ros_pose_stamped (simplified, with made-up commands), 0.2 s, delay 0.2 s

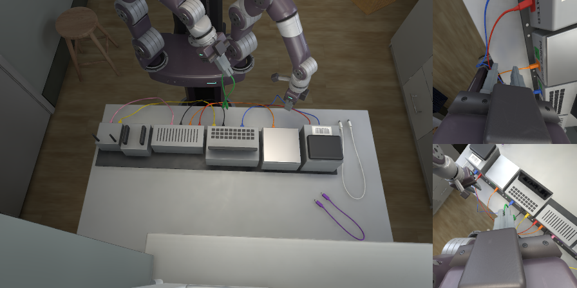R 285 139 333, 35 50 -79, 77 -64 -7, 3. L 272 395 116, 1 -1 -100, 86 -51 1, 30. Base. Camera 914 141 1139, -41 -3 -91, -4 100 -2
right_pose: {position: {x: 0.2855, y: 0.1395, z: 0.3327}, orientation: {x: -0.862, y: -0.393, z: -0.276, w: 0.164}}
right_gripper: {position: 0.0026}
left_pose: {position: {x: 0.2723, y: 0.3950, z: 0.1161}, orientation: {x: 0.868, y: 0.497, z: 0.000, w: 0.006}}
left_gripper: {position: 0.0304}
base: {forward: 0.0000, left: 0.0000, turn_left: 0.000}

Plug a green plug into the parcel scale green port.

right_pose: {position: {x: 0.2854, y: 0.1368, z: 0.3330}, orientation: {x: -0.861, y: -0.393, z: -0.276, w: 0.165}}
right_gripper: {position: 0.0004}
left_pose: {position: {x: 0.2722, y: 0.3929, z: 0.1170}, orientation: {x: 0.868, y: 0.497, z: 0.001, w: 0.004}}
base: {forward: 0.0000, left: 0.0422, turn_left: -0.002}
